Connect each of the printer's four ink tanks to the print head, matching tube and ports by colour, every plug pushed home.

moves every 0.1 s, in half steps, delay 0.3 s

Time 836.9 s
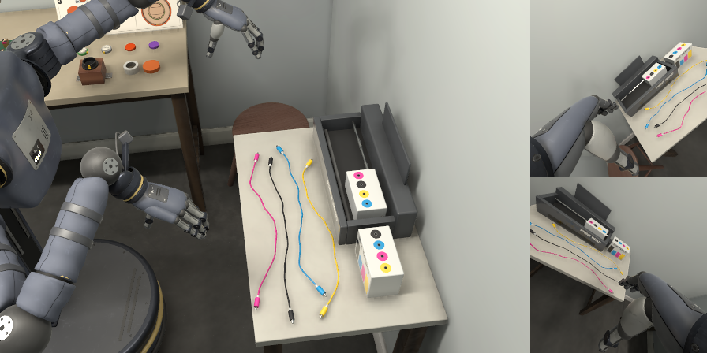C549 R445736424500600500600500496096t515488623i521606624m504606625r487607622l472604602e390715355 L474705529500600500400500503096t515512623i521394624m504394625r487393622l472396602e411697588

hold
B504500499
B516500496
B531500493
B544500490
B552499487
B557499485
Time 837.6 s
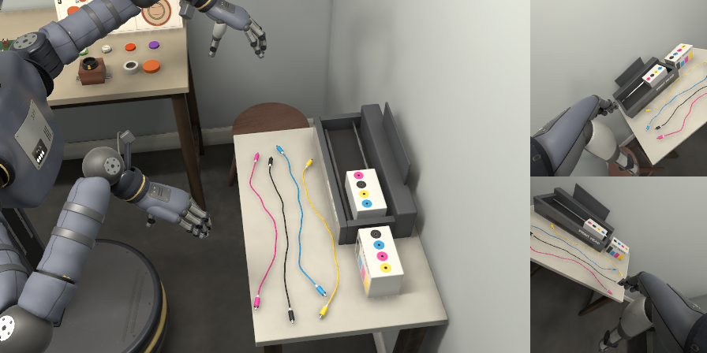C549 R447735423501600500600499496096t515488623i521606624m504606625r487607622l472604602e392715354 L477704528501600500400501504096t515512623i521394624m504394625r487393622l472396602e414697588

B556499487
B551499490
B542500491
B530500494
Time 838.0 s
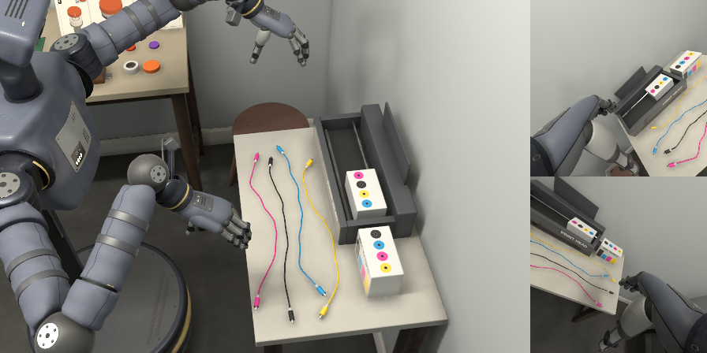C549 R470736417500600500600500492096t515488623i521606624m504606625r487607622l472604602e409715351 L504705520500600500400500508096t515512623i521394624m504394625r487393622l472396602e440697584

B515500496
hold
hold
hold
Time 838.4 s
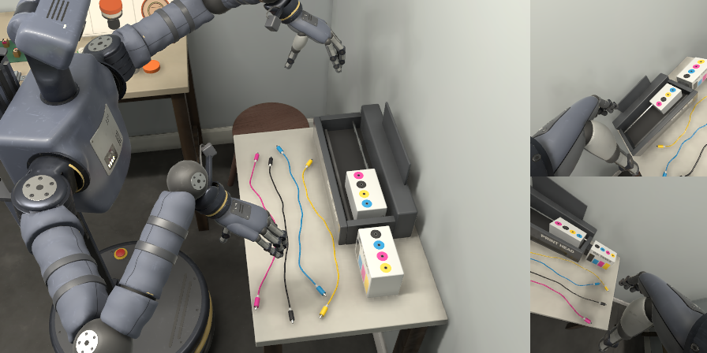C549 R485736413499600500599501489096t515488623i521606624m504606625r487607622l472604602e425715348 L522706515499600500401499510096t515512623i521394624m504394625r487393622l472396602e461697579

hold
hold
hold
hold
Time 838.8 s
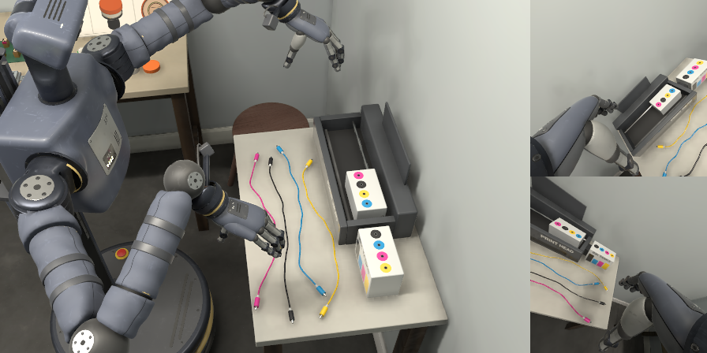C549 R484735413500600500599500489096t515488623i521606624m504606625r487607622l472604602e425715347 L521705515500600500401500511096t515512623i521394624m504394625r487393622l472396602e462697579

hold
hold
hold
Rm500497500
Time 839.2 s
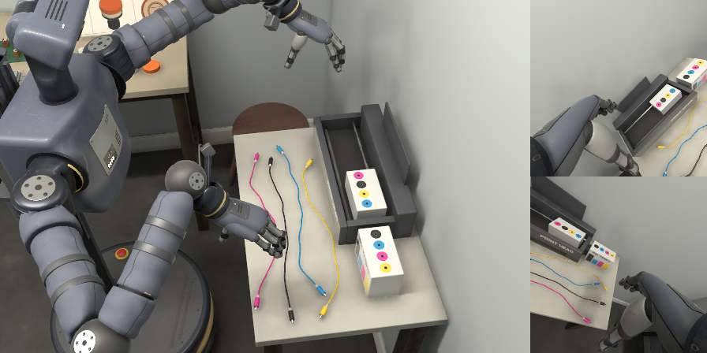C549 R484735413500600500599500489096t515488623i521606624m504606625r487607622l472604602e425715347 L521705515500600500401500511096t515512623i521394624m504394625r487393622l472396602e462697579

Ri498500500m500480498r500487501l500497502
Ri496500500m501453483r500460494l502476507
Ri495500500m502443459r502439468l506444494
Ri496500500m502459454r503448450l507438465
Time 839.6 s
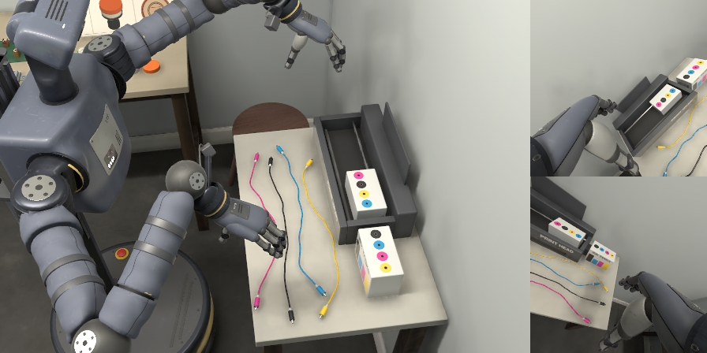C549 R484736413500600500599500489096t515488623i521606624m504605625r487607622l472604602e425715347 L521705515500600500401500511096t515512623i521394624m504394625r487393622l472396602e462697579

Rm501483466r502474452l505460454
Rm501497485r501494473l502489463
Rl500500487
Rl501500497
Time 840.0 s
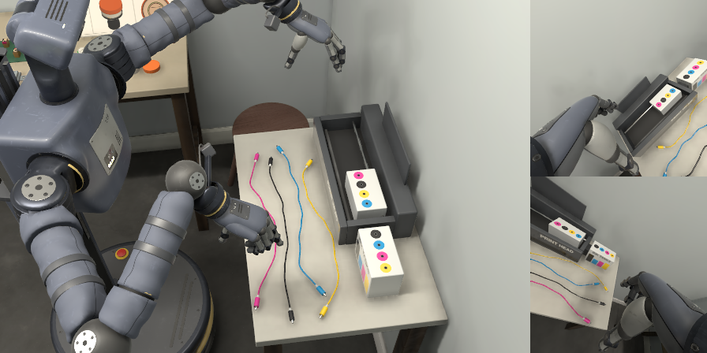C549 R484736413500600500599500489072t515488623i516605624m506545583r490542584l478541586e425715347 L521705515500600500401500511096t515512623i521394624m504394625r487393622l472396602e462697579

Rr500500499l501500498 Lm500503500
Li498500500m500520498r500513502l500503502
Li496500500m500547483r500546492l502524507
Li495500500m502556459r502562468l506556494
Rl500501499 Lm502541454r503551450l507562465
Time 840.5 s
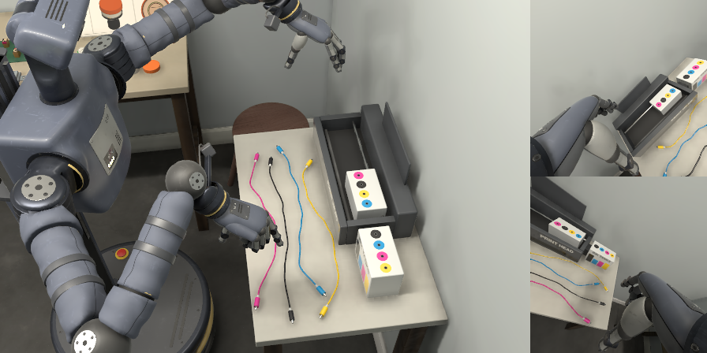C549 R484736413500600500599500489072t515488623i515605624m506544575r490540567l479538562e425715347 L521705515500600500401500511096t515512623i521394624m504394625r487393622l472396602e462697579

Li498500500m502517466r502523453l505539452
Lr501505474l501511465
Lm500501495l500498486
Rt500502500i500495501 Lt500499500i499502500r500500497l500499495
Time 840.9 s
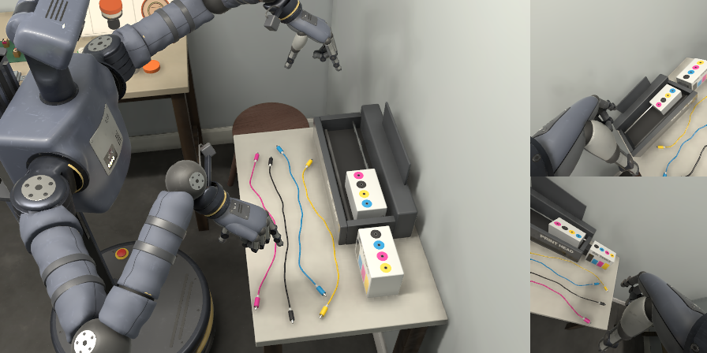C549 R484736413500600500599500489072t515488623i515605624m506544575r490540566l479539560e425715347 L521705515500600500401500511073t515512623i516395624m505453589r489455593l477450598e462697579

R502502498t500510501i500485501 L496506500t500490501i499510501l501500497
R506506496t500512501i500484501 L490516500t500488501i500512501
R512512494494498500500t500515501i500486500 L480532502506500500500t500485501i500515501
R520518492488498500500t500514500i500487500 L472546501512500498500t500487500i500514500
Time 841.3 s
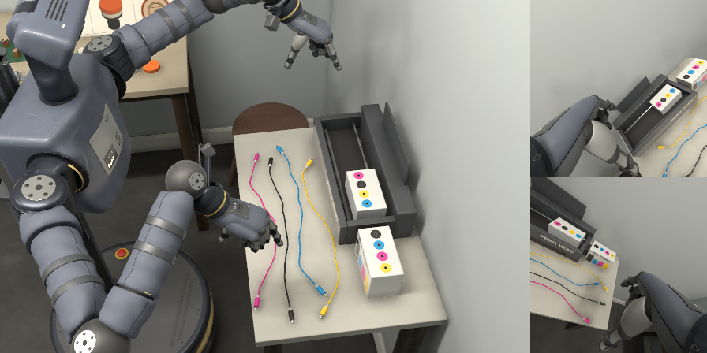C549 R484736413500600500599500489071t515488623i515604624m506544575r490540566l479539560e425715347 L521705515500600500401500511071t515512623i515395624m506457575r490460567l478460562e462697579

R522522492484496500500t500513500i500487500 L468558501516500498500t500487500i500513500
R522524492478496500500t500513500i500487500 L466564499520500498500t500487500i500512500
R522526492476496500500t500512500i500488500 L466562497524500498500t500487500i500512500
R522528492476494500500t500510500i500489500 L466562497526500499500t500489500i500512500
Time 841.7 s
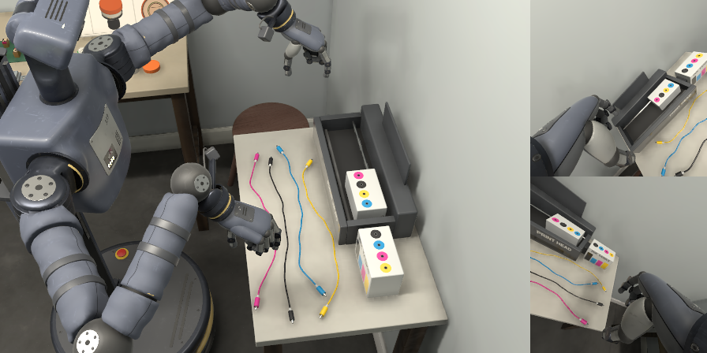C549 R487738411500600496600500490045t515504624i515585625m506544575r490540566l479539560e426716348 L517712515501600505401500511046t515496624i515412625m506457574r490460566l479461560e461699581

R520530492474494499500t500509500i500496500 L468562497524500496500t500491500i500511500
R520530492474494499500t500509500i500496500 L470562499524500496500t500491500i500505500e506508494
R518530494476494500500t500503499i500494499m500500499r500500499 L472560499524500498500t500499500i500502500e508496488
R516532494476494500500t500499500i499500500m499500500 L474558497524500498500t500491498i501511497m500500499r500499498l500500499e510482482
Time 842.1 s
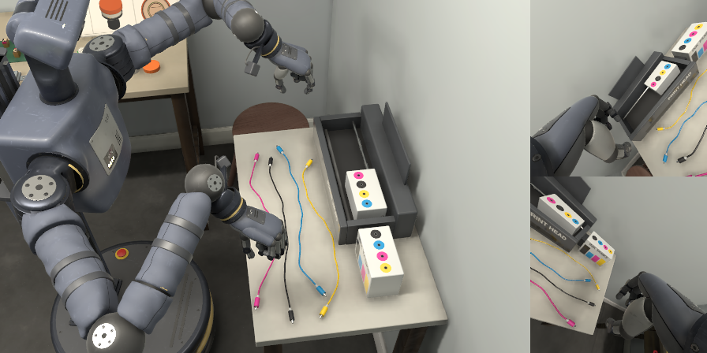C549 R492744409500598479600498494023t515519624i516570625m506544575r490540566l479539560e431717351 L510726516502598522401500511024t515481624i515427625m506457574r490460566l479461560e462703582

R516534494476496498500t500503499i500498499 L476558498524500498500t500497500i500502500m500499500r500499500l500500499e512476476
R516534494476496498500t501516496i502487496m500500498r500501498l500500498 L476558498524500498500t501490498i501509498m500500499r500500499e515470472
R514536498474494499500t500504500i500500501m501500500r500500501l500499500 L478558498524500498500t500503501i499496501m500499500e519472462
R512536498474494499500t500505499i500495499m500500499r500501500l500500499 L480558498524500496500t499502501m500500501r500500501l500500501e521472456
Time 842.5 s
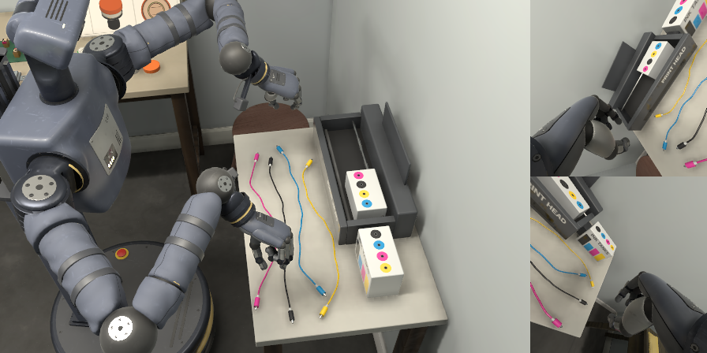C549 R497751407502591458600497500015t515524624i515565625m506544574r490540566l479539560e436719355 L503741516505591541401500511010t515473624i516437624m506457574r490460565l479461559e464701578

R512538496476494500500t499493502i498508502m500500501r500500501l500500501 L482558498524500496500t499503501r500500501e523474450
R510540496476494500500t500496502i499504501 L482556498524500498500e525484443
R508540498476494500500 L484554498524500498500e527494439
R508540498476494500500t500499501 L486554498524500498500e525496433
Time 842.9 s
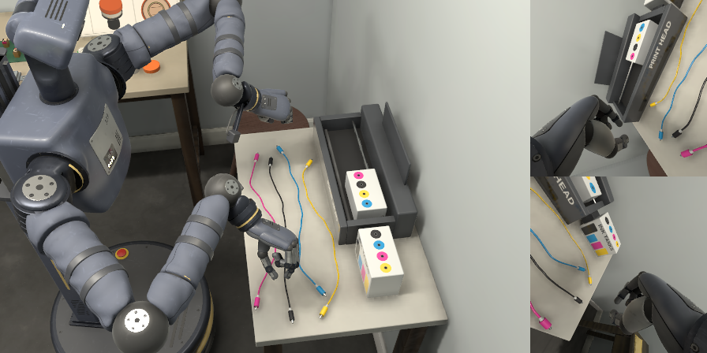C549 R500758405504583444600497503005t515532623i516561625m507544574r490540566l479539559e439721358 L499752516506583555401500510010t515471624i515437625m506456574r490460565l479461559e467697572

R508542500476496500500 L488554498524500498500e524500424
R506544498476496500500 L488554498524500496500e523514430
R504544498476494500500 L490554498524500496500
R504548500476494500500 L492556498524500498500
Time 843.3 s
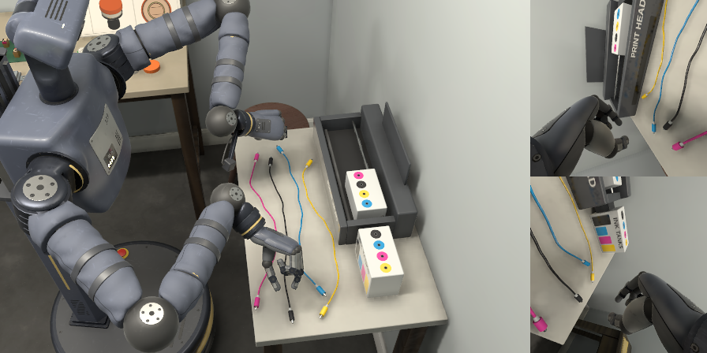C549 R502767404508569428600498509011t515528625i515565626m506544574r490540566l478539559e444725363 L495765517508569572401500511011t515471624i515435625m506456575r490460566l478461560e474694554

R504548502482496500500 L494556500518500498500
R502548500490498500500e508518516 L496552500510500500500
R500538500 L498540500
R500524500 L498524500
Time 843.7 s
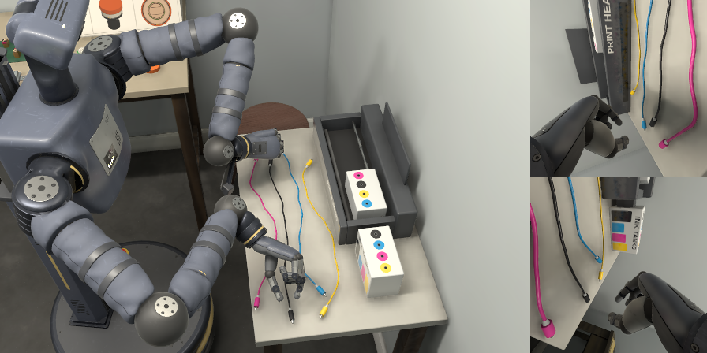C549 R503776403510557418599500512011t515528625i515565626m506544574r490540566l478539559e446729367 L494775517509557582401500510011t515471624i515435625m506456575r490460566l478461560e478700544

R498512500 L498512500
hold
R500500500
hold
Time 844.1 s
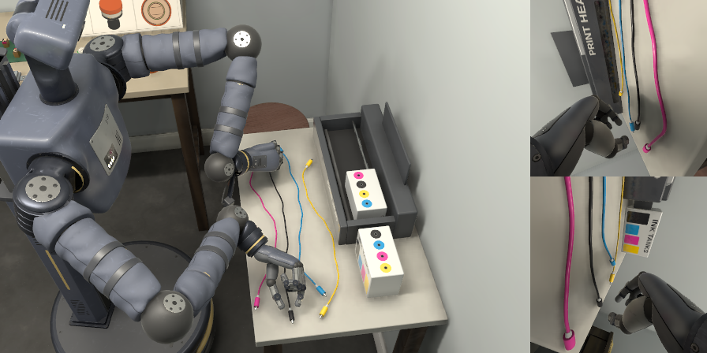C549 R504784403511553416599500513011t515528625i515565626m506544574r490540566l478539559e447732369 L493784517509553584401500510011t515471624i515435625m506456575r490460566l478461560e479708540

hold
R502508498500502500500 L500510502
R502522496500506500500 L502522502
R502528498500508500500 L504528502e502516492
R502528500500508500500 L502526500e502512488
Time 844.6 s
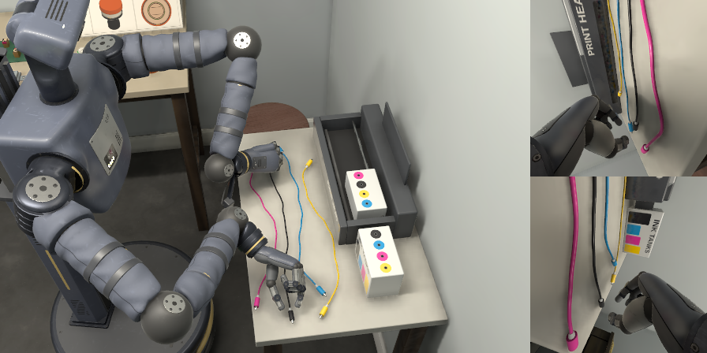C549 R504785403511553416599500513011t515528625i515565626m506544574r490540566l478539559e447732369 L493784517509553584401500510011t515471624i515435625m506456575r490460566l478461560e479708540

R502522500500508500500 L500522500500498500500
R500518500500506500500 L500518500
R500510500 L500510500
hold
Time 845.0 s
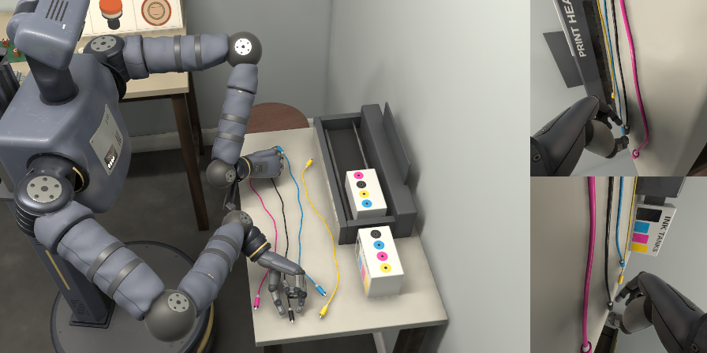C549 R504791403506553415600500507011t515528625i515565626m506544574r490540566l478539559e447736372 L493790517508553584401500510011t515471624i515435625m506456575r490460566l478461560e479711538

L500500500
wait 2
R500502500 L500502500
hold
R500504500 L500502500
hold
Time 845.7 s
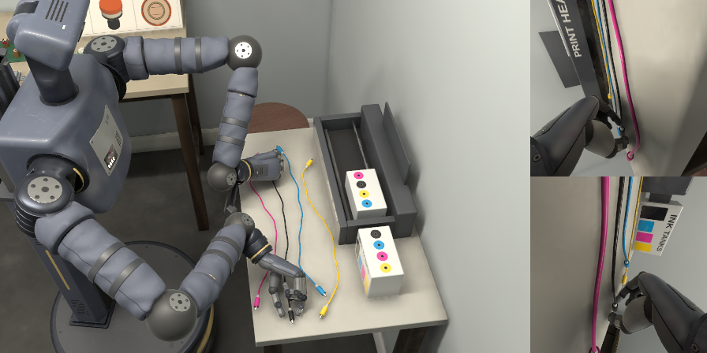C549 R504792403504553415600500505011t515528625i515565626m506544574r490540566l478539559e448738373 L494792517508553584400500509010t515471624i515435625m506456575r490460566l478461560e479713538

R500502500t501500499 Lt501501500
Ri500501500 Li500499501
Rt501503500i500498500 Lt501499500i500500501
Rt501504500i501495500 Lt501495500i501504500
Li501505500
Rt501505500i501493500 L500504502i501506500
Ri501493499 Lt500496500
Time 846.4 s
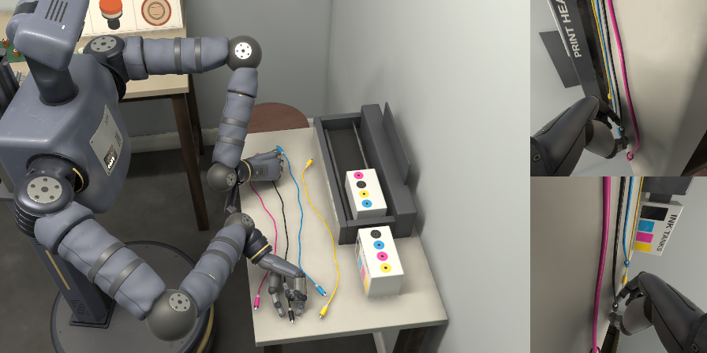C549 R504792403505553415600500505010t514529624i515565626m506544574r490540566l478539559e448738373 L494792517508553585400500509010t515471624i515435626m506456575r490460566l478461560e479713537

Rt500504500i501492499 L498504502t500496500i501508499
Rt500504500i501492499 Lt500496500i501509499
Rt500505500 Lt500496500i501509499
Rt501503499i501495498 Lt500496500i501509499
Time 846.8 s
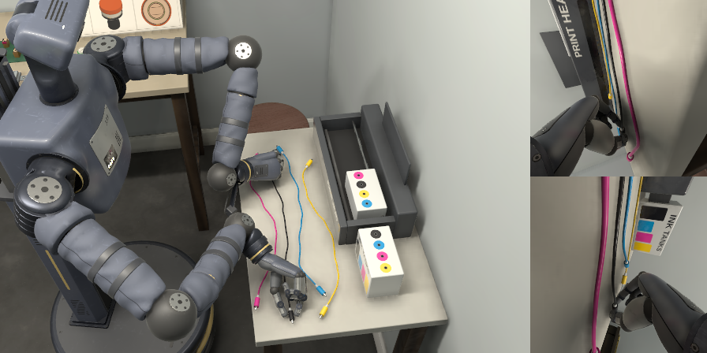C549 R504792403505553415600500505004t515533624i515560626m506544574r490540566l478539559e448738373 L494792517508553585400500510004t515466624i515437626m506456575r490460566l478461560e479713537

Rt501507497i502491496m500500498r500500498l501500499 Lt501497499i502508498m500500499r500500499l501500499
Rt501510496i502487495m500500497r500500497l501500497 Lt501493497i502512495m500500497r500500497l501500498
Lt502490496i503515494l501500497
Rm500500497r500500497 Lm500500497r500500497
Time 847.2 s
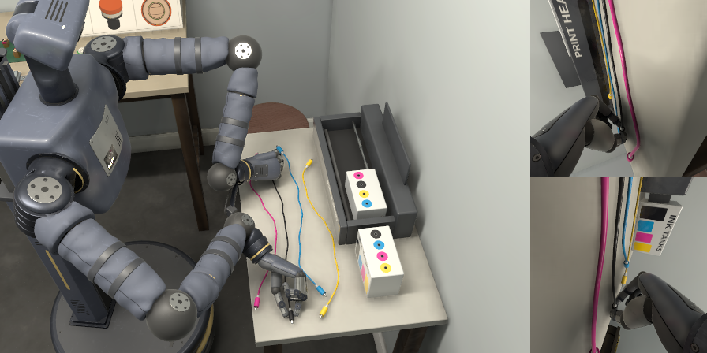C549 R504792403505553415600499505001t515535625i516559626m506544574r490540566l478539559e448738373 L494792517508553585400500510001t515464625i515440627m506456575r490460566l478461560e479713537

Rm500500497r500500497l501500498 Lt501490497i503515495m500500497r500500497l501500497
Rm500500497l501501498 Lm500500497r500500497
Rm500500497r500500497l500501498 Lm500500497r500500497l500500498
Rm500500497l500500498 Lm500500497r500500497l500500498
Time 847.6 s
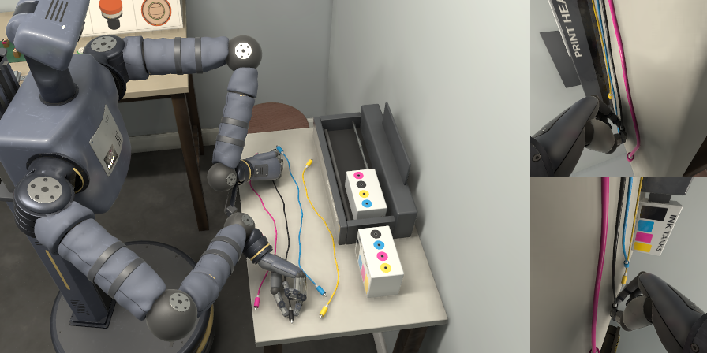C549 R504792403505553415600499505000t515536624i516558626m506544571r490540562l479539557e448738373 L494792517508553585400500509000t515463624i516441626m506456571r490460563l479461557e479713537

Rm500500497r500501497l500500498 Lt501490497m500500497l500500498
R498492502t502512496i503485494m500500497l500501498 L498494500t501487496i503518494m500500497r500499497l500499498
R500478502i503484494m500500497r500501498l500501498 L500478498m500500497l500499498
R506450504508504498500t501510497i502488496m500500497r500501498e504472492 L506452494492496498500i502516494m500500497
R510428508518506496500t500506498i500493498m500501498l500501499e502462486 L510428490482492494500t501490497i501511497r500499499l500499498
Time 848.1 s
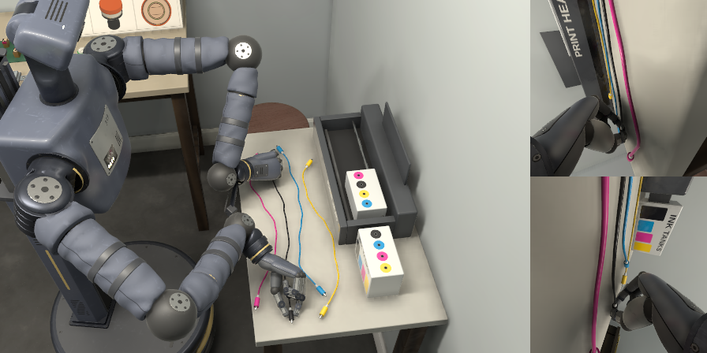C549 R504792403505553415600499505000t515536624i516558626m506544566r490540559l479540554e448738373 L494792517508553585400501509000t515463624i516441626m506456567r490460559l479461554e479713537

R514422512526508495500m500501500r499501500e498466484 L516422488474490491500t501492498i500508498m500499499r500498499l500499499
R516430512530508493500i501493498m500500501e496474486 L520432488470488491500l500499500
R522440512532510493500l500500501 L526440487468486489500m500500501r499499501e487450534
R526446513532510493500m500499501r500500501 L528444485468486489500e486442524
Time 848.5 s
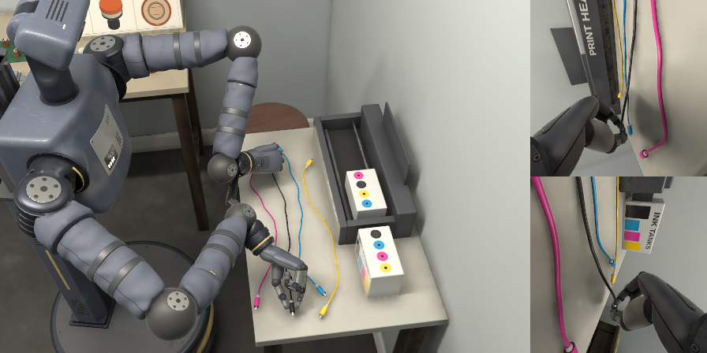C549 R505783404503558419600498503001t515535624i516557626m507545563r490542557l478541552e448733371 L495783515507558581400503507000t515464624i516443626m506456564r490459557l478459552e478706541

R528448513532508491500 L530446481468486489500e487460526
R528450513532508491500 L530450481468486489500e487474530
R532454517532510493500 L534456483468486489500
R534460517532510493500 L536460481468488489500
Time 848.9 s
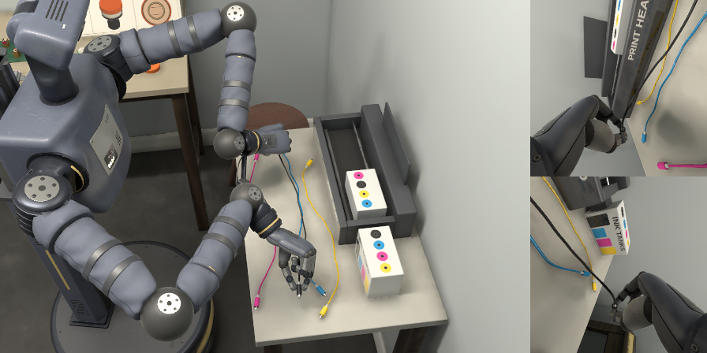C549 R510770407502576435600493495001t515535624i516558626m507544564r490542557l478542552e447728368 L500769512505575566401510495000t515464625i516442627m506456564r490458557l478458552e476695549

R536464519534508491500 L538464481468488489500
R534466517532508491500 L538468479468486489500
R534470517532508493500 L538470479468486487500
R536474519532508493500 L538474479468488487500
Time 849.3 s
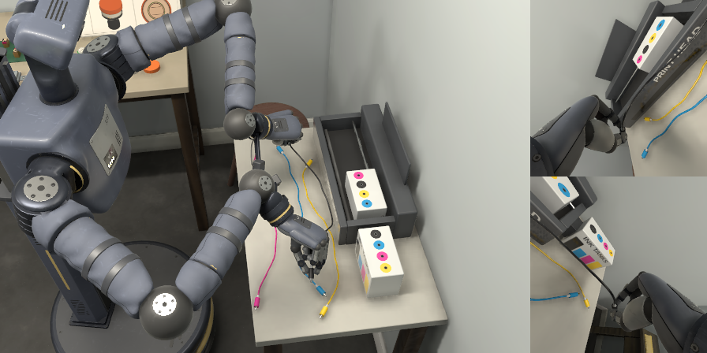C549 R517760412503589455598489486001t515535624i516558626m507544564r490542558l478542552e448726368 L508760507506589546403516482000t515464625i516442627m506456564r490458558l478458552e473691555

R538478519532510493500 L540478479466488489500
R538482519532510491500 L540482479466486489500e498506510
R536486519532508491500e504502506 L538486479468486489500
R534490519532508491500 L538488479468488489500e502520508
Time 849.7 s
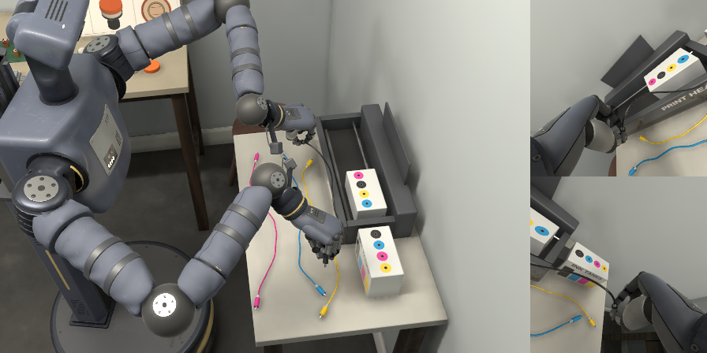C549 R526753417507598481596488475001t515535624i516558626m507544564r490542558l478542552e449726370 L517753500511597521407518467000t515464625i516442627m506456564r490458558l478458552e472692559

R534490519534510491500 L538492481468488489500e502528512
R534496521534508493500 L536496483468486489500
R534498519532508493500 L534498481466486489500
R530502517532510491500 L534500479466486487500
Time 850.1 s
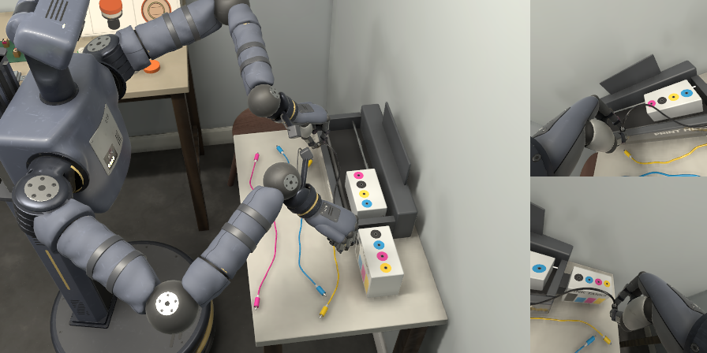C549 R534750422513599505593490466001t515535624i516558626m507544564r490542558l478542552e450728372 L526750495517598498413514453000t515464625i516442627m506456564r490458558l478458552e472696561

R528504517532510491500 L532504481468486487500
R528506519532508493500 L530508483468488489500
R535514525528508493500 L538516479472490489500
R545526535522506494500 L551526469478490492500
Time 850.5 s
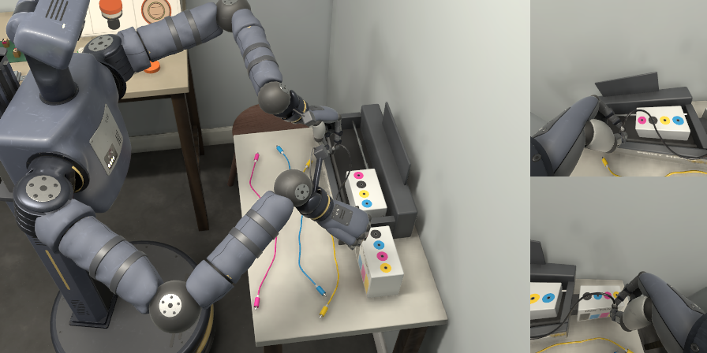C549 R541750427520594529590494457001t515535624i516558626m507544564r490542558l478542552e450733374 L535750490527593476419508441000t515464625i516442627m506456564r490458558l478458552e473701562

R545538539514504496500 L553538465486494496500m500500501l501501501e515528462
R539546535t501507498i501491497 L545546469494498498500t502490497i502511496e513522462
R524542524t502508498i502490497r500501499 L528540479t502489496i502512495m500499499r500500499l501500500
R510530514t501507498i501491497l501500499 L512530488t502487495i502513495l500499499
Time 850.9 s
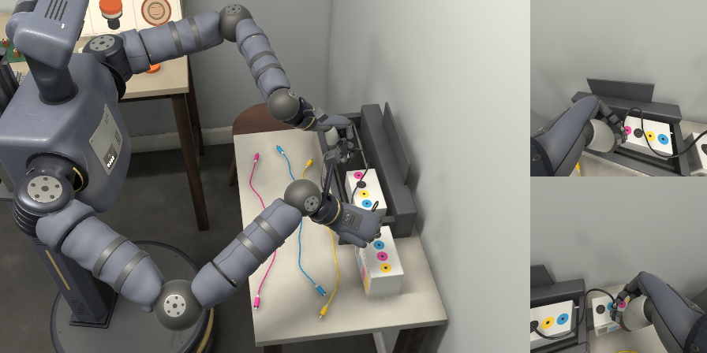C549 R548753433525586544588499453001t515535624i516558626m507544564r490542558l478542552e451737378 L543753484535586463424502435000t515464625i516442627m506456564r490458558l478458552e474707559

R502516504t501506499i501493498m500501500 L504516496t501490497i502510497m500499498r500499498
Rl501500500 Lt500492498i501508498r500500499
Rr500500501 Lt500493498m500501501
R500498502m500500501l500499501 Lr500500501l501501501
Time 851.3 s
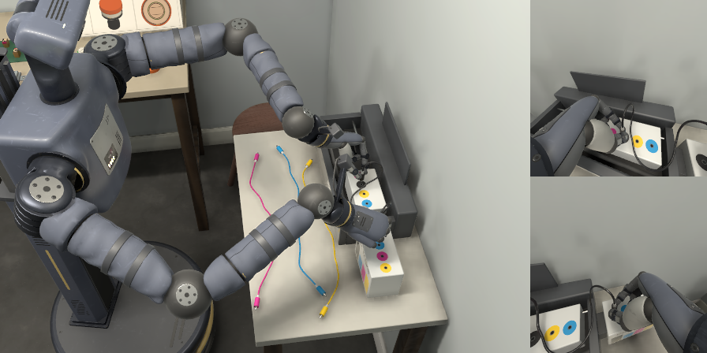C549 R555761439526585546588499452001t516535624i516557626m507544564r490543557l478542552e454740385 L550761479535585461425501434000t516464624i516442626m506455564r490458557l479459552e476711552

Lt500492497r500500501
R500500500504500498500t500507497i501492497 L498500500500500498500i501510497
R500504496506500496500r500500499 L496504500502500494500t500491497
R500508496506500498500t500507498m500500499 L496508500502500494500i502510497
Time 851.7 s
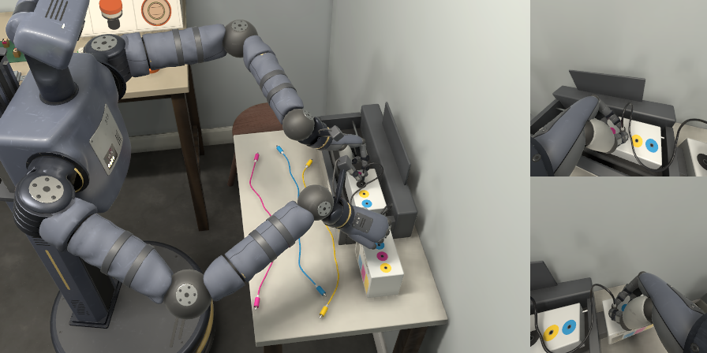C549 R555762439526585546588499452001t516535624i516558626m507545565r490543558l478541552e454740385 L550762479536585461425501434000t516464624i516442626m506456565r490457557l478459552e477712552

R500512498 L500508500r500500499
R500512500 L500508500
R500508500 L500508500
R500506500 L500508500
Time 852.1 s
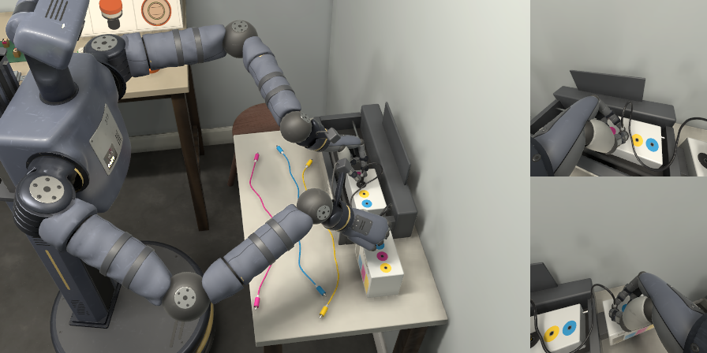C549 R555763439527583549588499452001t515535624i516557625m507545565r490543557l478541552e453742385 L550763479538584462425504434000t515464624i516442626m506456565r490458558l479459552e476713552

R500508500 L500510500
R500510500t500508498l500501499 L500510500t501490497i501511496m500500499l500499499
R502512500t501510497i502491497m500500499 L500512500t501489497i502512496
R502512500t501512496i502489496r500501499 L500514500t501487496i502514495r500499499
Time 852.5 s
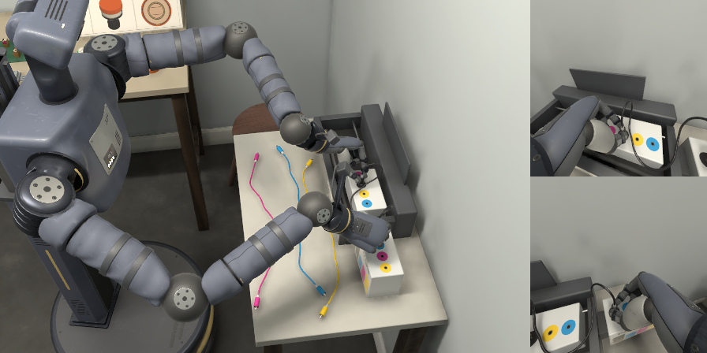C549 R555765439528583549588499452001t515535624i516557625m507545564r490542557l478541552e452742385 L550764479539584462425505434000t516464624i516442626m506456565r490458557l479459552e476714552

R502516500t500513496i502488496 L500516500t500485495i502515495m500499499
R502516500t500515495i502486495 L502516500t500484494i502517493
Rt500516494i502484494m500500499 Lt500483494i503518493
hold
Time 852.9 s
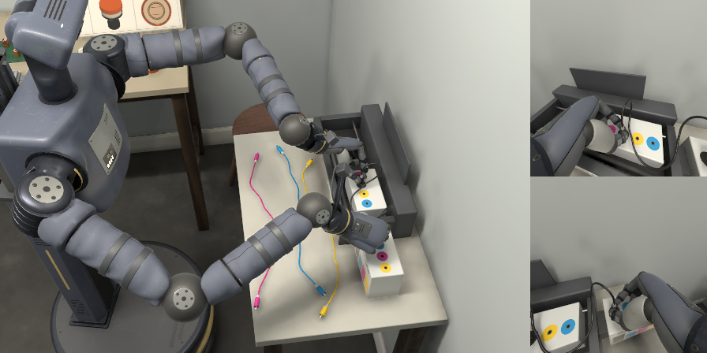C549 R555765439528583549588499452001t516535624i516557625m507545564r490543557l478542552e452743385 L550765479539584461425505434000t517464624i517442626m506456564r490457557l478458551e476714552

Ri503484494
Rr500500499 Lr500500499
hold
R502512500500500506500t500516494i503482493 L504514498502500508500t500482493i502520492
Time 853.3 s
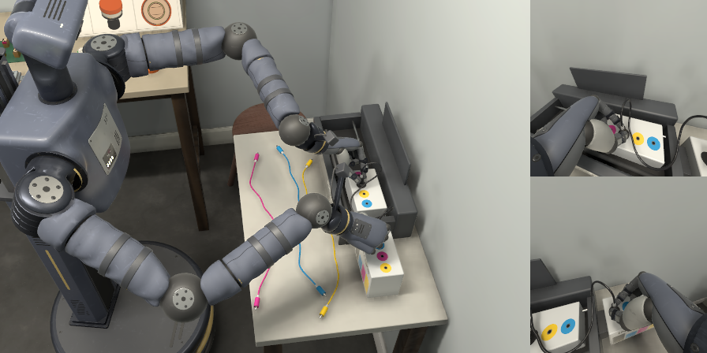C549 R555765439528582549588499452000t516536624i516557625m507545563r490543556l478542551e452743385 L550765480539583461425505434000t517463624i517442626m506455563r490457556l478458551e476714552

R506512500500500512500 L510514498504500522500
R506514500504500512500 L510512496508500522500e507488474
R502516496514500498500 L502514492516502504500e507486474
R496518494514500484500e475530473 L494516492514502486500
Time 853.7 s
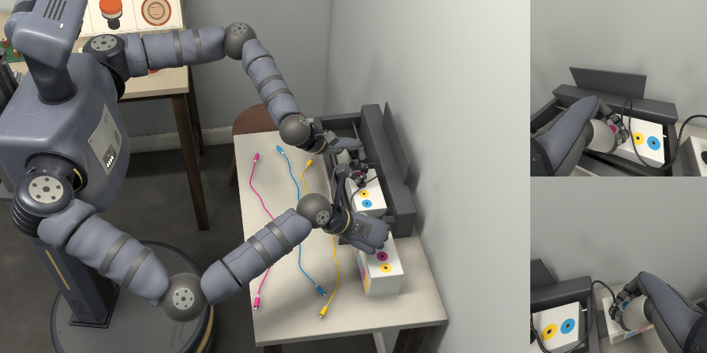C549 R554765439527583549588500452000t516536624i517557626m507545563r490543556l478542551e452743385 L550765480538584462425504434000t517463624i516442626m506455563r490457556l478458551e476714552

R492516498498500478500 L490516498500500478500
R496514506482502486500 L494518504484500486500
R502510512476502504500 L500518510476500504500
R508510510482500518500 L508516506484500520500
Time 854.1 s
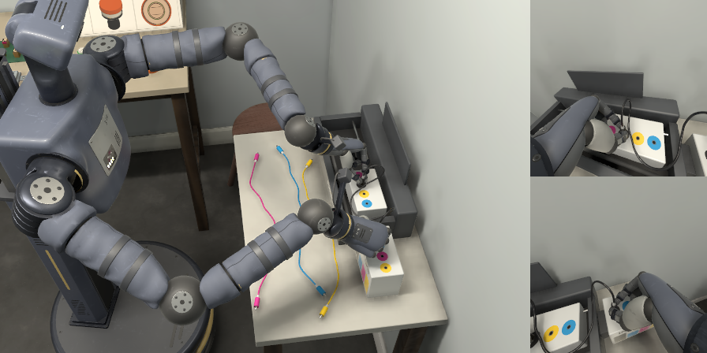C549 R555766438529578555588502452000t517536624i517557626m507545563r490543556l478542551e451745383 L550765479536588468425507435000t517463624i516442626m506455563r490457556l478458551e478711548

R512512502499500526500 L512512498501502526500
R508514494512500518500 L508510492514502518500t499483494
R502514494510500500500 L500512492512500500500
R498514496504500490500 L494514496504500490500
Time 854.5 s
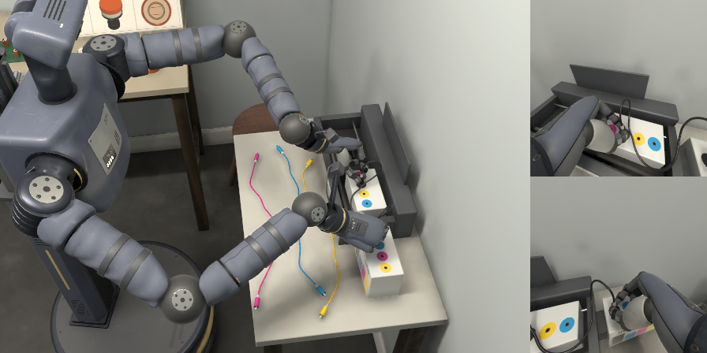C549 R554766439530584544587494452000t517537623i517557626m507545563r490543556l478542551e452743385 L550765480537583458425500434000t517463624i516442626m506455563r490457556l478458551e476714553

R498514500500500492500
hold
L500514496502500500500
Lt498483493
